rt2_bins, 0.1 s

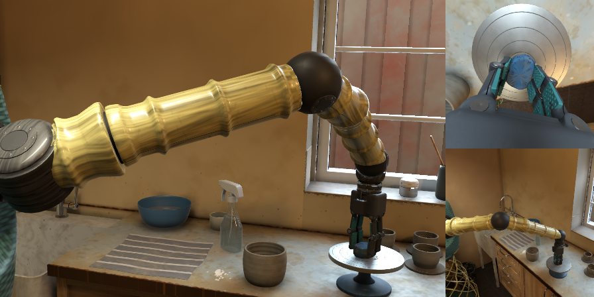R 723 -796 126, -1 0 -100, -52 -85 0, 43. Camera -658 -792 609, 95 28 -17, 29 -96 2

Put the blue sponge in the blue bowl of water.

0 139 126 128 128 128 128 159
